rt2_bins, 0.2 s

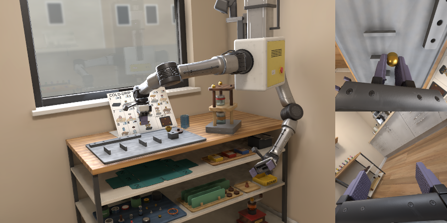R -98 238 682, -7 100 5, 85 8 -52, 94. L 492 459 928, 1 1 -100, 82 -57 0, 20. Base. Camera -706 1717 1344, 62 -76 -21, -78 -62 -6

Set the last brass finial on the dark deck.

0 128 128 128 128 128 128 0 121 94 139 126 129 130 255 128 128 128
